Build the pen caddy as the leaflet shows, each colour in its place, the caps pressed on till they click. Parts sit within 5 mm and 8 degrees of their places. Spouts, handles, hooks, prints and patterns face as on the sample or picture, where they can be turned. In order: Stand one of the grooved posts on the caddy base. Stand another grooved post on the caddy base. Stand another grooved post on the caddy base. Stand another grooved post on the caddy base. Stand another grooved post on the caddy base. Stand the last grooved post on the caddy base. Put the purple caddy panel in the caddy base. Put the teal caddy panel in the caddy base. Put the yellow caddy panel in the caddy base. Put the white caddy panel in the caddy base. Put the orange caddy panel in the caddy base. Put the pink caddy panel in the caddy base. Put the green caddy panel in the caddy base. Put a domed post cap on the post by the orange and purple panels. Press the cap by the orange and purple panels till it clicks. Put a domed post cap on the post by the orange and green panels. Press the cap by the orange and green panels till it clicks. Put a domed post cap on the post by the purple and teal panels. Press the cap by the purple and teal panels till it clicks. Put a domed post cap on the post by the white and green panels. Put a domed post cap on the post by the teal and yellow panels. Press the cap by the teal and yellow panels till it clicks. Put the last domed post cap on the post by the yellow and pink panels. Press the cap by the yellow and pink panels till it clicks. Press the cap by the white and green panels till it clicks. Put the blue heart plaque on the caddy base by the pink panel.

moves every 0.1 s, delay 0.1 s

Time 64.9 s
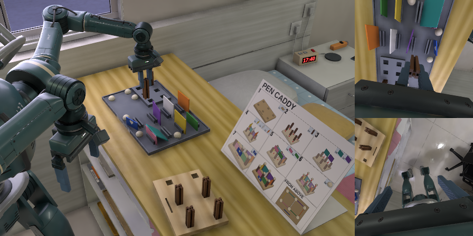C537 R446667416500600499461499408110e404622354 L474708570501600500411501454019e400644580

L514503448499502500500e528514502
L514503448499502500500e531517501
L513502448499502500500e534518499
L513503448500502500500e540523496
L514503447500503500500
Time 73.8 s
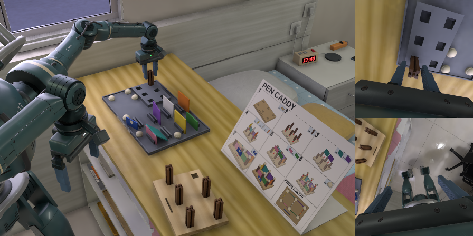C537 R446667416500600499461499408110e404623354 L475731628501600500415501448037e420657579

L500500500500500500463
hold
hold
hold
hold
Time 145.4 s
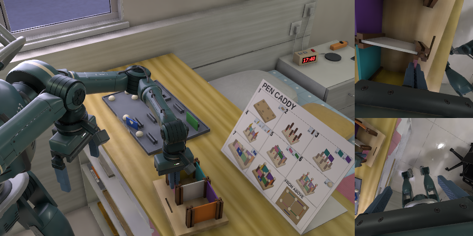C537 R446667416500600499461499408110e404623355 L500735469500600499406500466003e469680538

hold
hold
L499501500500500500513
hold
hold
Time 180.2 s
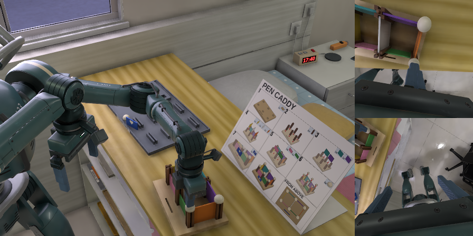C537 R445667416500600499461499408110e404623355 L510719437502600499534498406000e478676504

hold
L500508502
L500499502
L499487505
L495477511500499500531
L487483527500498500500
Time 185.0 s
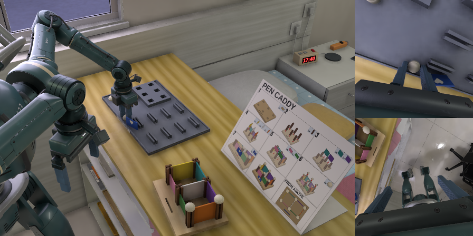C537 R446667416500600499461499408110e404623355 L453744569501600500566499425028e389649580

hold
L500498500
L500487500
L500474499e487498497
L502461497
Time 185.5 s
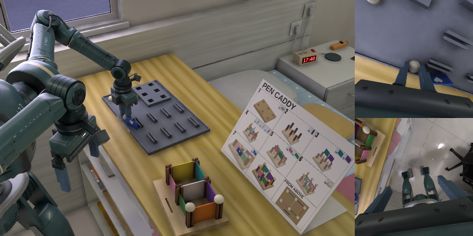C537 R446667416500600499461499408110e404623355 L453741569502600500566499425025e388649579

L506455493
L514463481500502501500
L523476468499503501500
L529488460499504501500
L531494459500505500500e541514508
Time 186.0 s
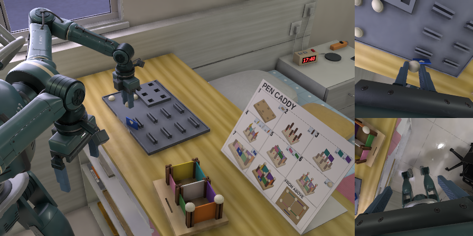C537 R446667416500600499461499408110e404623355 L459722561501600499564499423025e388647579

L531496458500505500500
L531496457500504500500
L531497458500504500500
L531497458500505499500
L531497458500505499500
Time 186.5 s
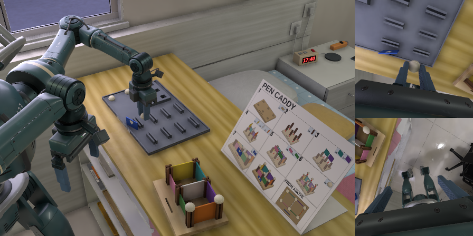C537 R446667416500600499461499408110e404623355 L475719538500600500557500418025e414655580

L531496458500504500500
L531496458500504500500
L531496458500505500500
L531497458500505500500
L531497458500504499500
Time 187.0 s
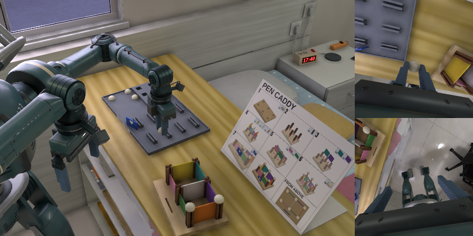C537 R446667416500600499461499408110e404623355 L491717514500600500550500413025e442668570

L530496458500504499500e539511466
L530496458500505500500
L531496459500505500500
L531497458500504499500
L531496458500504499500
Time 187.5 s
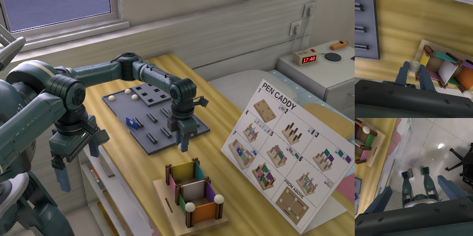C537 R446667416500600499461499408110e404623355 L508715491500600500542500409025e463675549

L530497458500505499500
L529499460500505499500
L527502465500504499500
L517508478
L507513491
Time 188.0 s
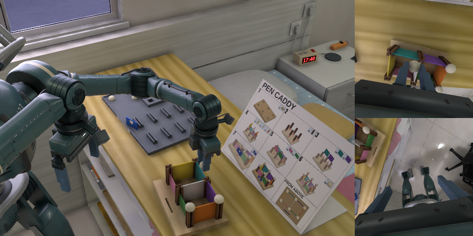C537 R446667416500600499461499408110e404623355 L523714469500600501535501406025e475675524

L502511499
hold
hold
hold
L498503499499500502500
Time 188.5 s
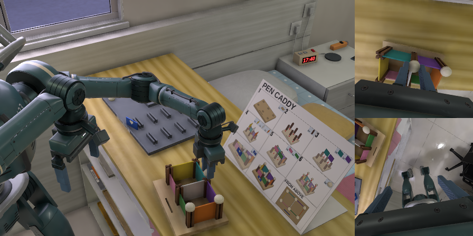C537 R446667416500600499461499408110e404623355 L525718466501600501534500406025e476677521

L497506499498500504500
L497506499498500503500
L499504499
L500503500
L500503500
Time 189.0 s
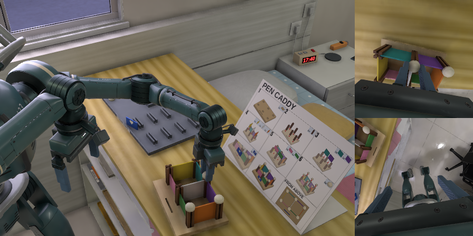C537 R446667416500600499461499408110e404623355 L524720466497600498534499406025e475678521

L500504500
L500505500
L500505500
L500505500e500498501
hold
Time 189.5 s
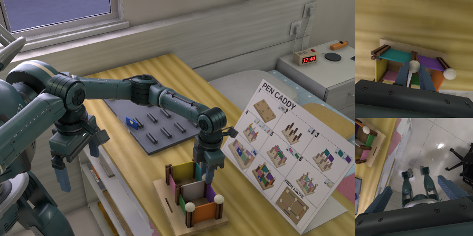C537 R446667416500600499461499408110e404623355 L524722466497600498534499406025e475679521

hold
hold
hold
L500503500500500501510
L500503500500500501509
hold
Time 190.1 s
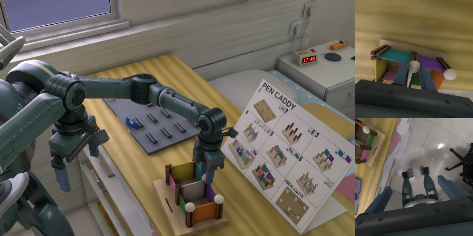C537 R446667416500600499461499408110e404623355 L524723466497600498534500406033e475678521

hold
L499494500500500499500
L500484500501500497500
L501482500501500497466
L500490500
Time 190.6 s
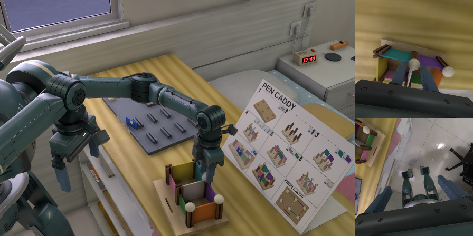C537 R446667416500600499461499408110e404623355 L524719466500600499534499406030e475677522

L500498501
hold
hold
hold
L500501500
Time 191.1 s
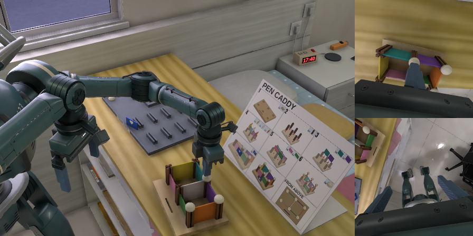C537 R446667416500600499461499408110e404623355 L524717466500600499534499406000e476676522

L500504500
L500507500
L499509500
L499512500
L499516501
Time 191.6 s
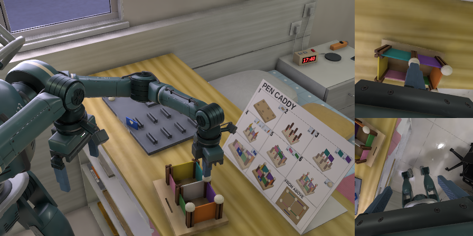C537 R446667416500600499461499408110e404623355 L524718466501600499534499406000e475677522

L499517501
hold
hold
L500508501
L500498502
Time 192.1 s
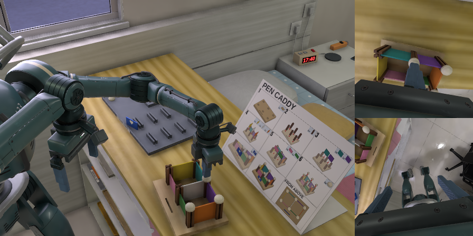C537 R445667416500600499461499408110e404623355 L524719466501600499534498406000e475677522

L498487505
L495477511500500500534
L487483525500499500500
L480495540
L477504547500498500500
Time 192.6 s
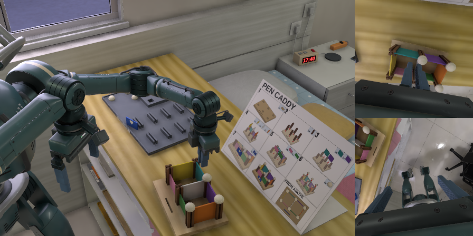C537 R446667416500600499461499408110e404623355 L520712474500600499535499406013e474675528

L477506547500498500500e475497548
L476506547500498501500
L476506547500498501500
L477507547500498501500
L477507547500498500500
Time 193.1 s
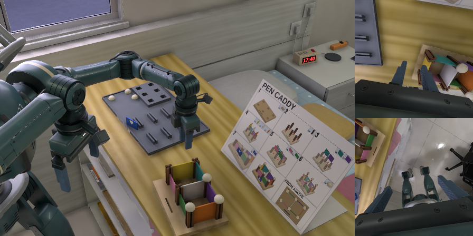C537 R446667416500600499461499408110e404623355 L508716500500600499538499408034e460674553

L477506548500498500500
L477506547501498500500
L477507547501498501500
L477507547500498501500
L477507547500498500500
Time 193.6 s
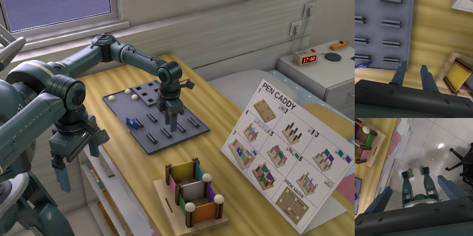C537 R446667416500600499461499408110e404623355 L496719526500600500542500409034e439667572

L476507547500498500500
L476506547500498500500
L477506547500498500500
L477507547500498500500e466485504
L477507547500498500500e469488502
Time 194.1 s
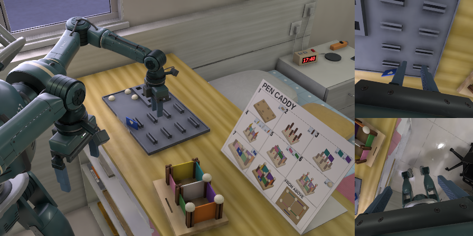C537 R446667416500600499461499408110e404623355 L484723553501600499545499411034e417655580

L477506547500498500500e469489501
L477506548501498500500
L477506548501498500500
L477507547500498501500
L477507547500498500500
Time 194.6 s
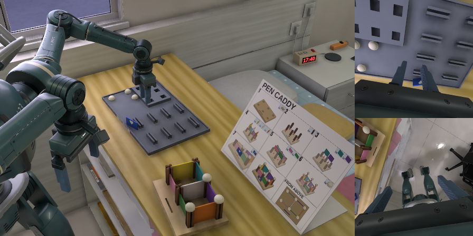C537 R446667416500600499461499408110e404623355 L472727579501600499549499413034e401649581

L477506547501498500500
L477507546501498500500
L479509543500498500500
L485514531
L493517514
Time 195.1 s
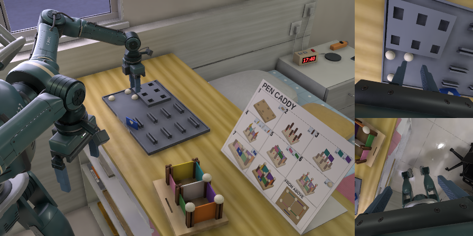C537 R446667416500600499461499408110e404623355 L460731603501600499552499415034e394649580

L498512504e502508502
L500504501e501504501
hold
hold
L501509499
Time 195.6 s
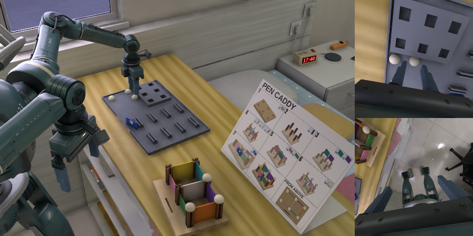C537 R446667416500600499461499408110e404623355 L459735606501600499552499414034e394651581

L501518499501500500500
L501520499
L500517500
L500510500
hold
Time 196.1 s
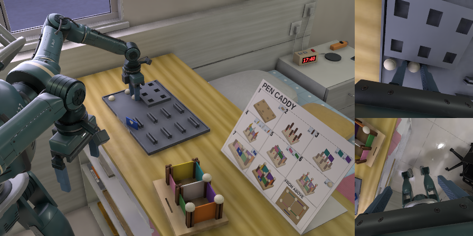C537 R446667416500600499461499408110e404623355 L459744605501600500552500414034e397653581

hold
L500499500500500500466
hold
hold
hold
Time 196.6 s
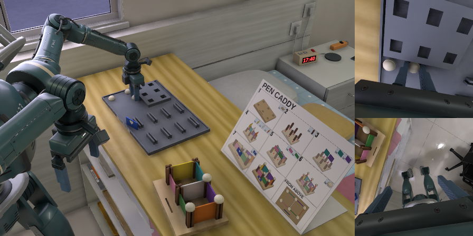C537 R446667416500600499461499408110e404623355 L459744605501600500552500414026e397653581

L500498500
L501487497
L503476492
L507474477
L512477462500501500500
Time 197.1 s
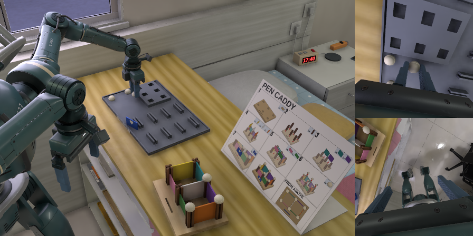C537 R446667416500600499461499408110e404623355 L460737603501600500552500415025e395651581

L515484453500502500500e501495499
L517490450499502500500e506499500
L517493448499502500500e511501501
L517494448500503501500e515503502
L517493449
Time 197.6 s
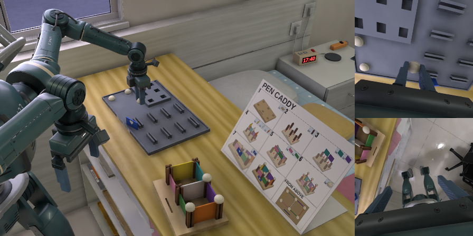C537 R446667416500600499461499408110e404623355 L468729576501600501549500413025e397648580

L517493449499502500500
L517493449499502500500
L517494449499502500500
L517494449500502500500
L517493449500502500500
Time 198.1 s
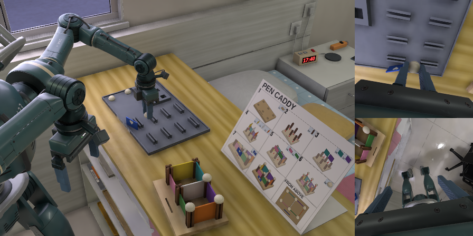C537 R446667416500600499461499408110e404623355 L477726548500600500545500411025e410652581

L517493449500502500500
L517493449499502500500
L517493449499502500500
L517493450500502500500
L517493449500502500500
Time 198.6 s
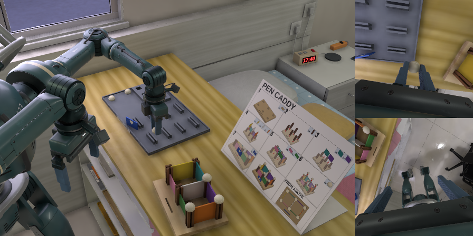C537 R446667416500600499461499408110e404623355 L486722520500600500542500409025e432663576

L517493449500502500500
L517493448500502500500e544517467
L517493449500502499500e540512465
L517492449499502499500e538510460
L517493449499502500500e535509457
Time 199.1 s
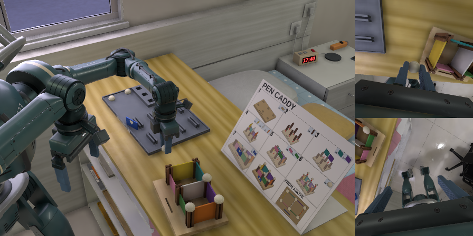C537 R446667416500600499461499408110e404623355 L494718492500600500539500408025e456674558

L517493449500502500500
L516494450500502500500
L516495451500502500500
L515498455500502500500
L510506471499502499500
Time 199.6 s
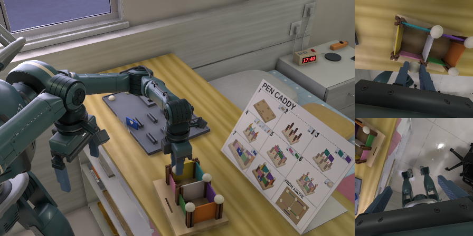C537 R446667416500600499461499408110e404623355 L503714464499600501535501406025e472677533

L504514488
L501511498
L499504500500500500500
hold
hold
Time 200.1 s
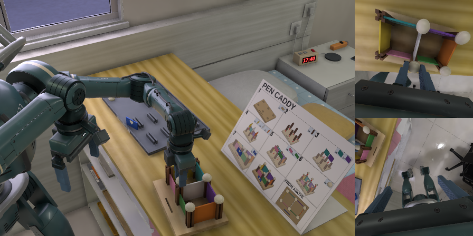C537 R446667416500600499461499408110e404623355 L504718459500600500534500406025e474679526

L499503501499500501500
L498505500499500502500
L498506500499500502500
L499506500
L500506500
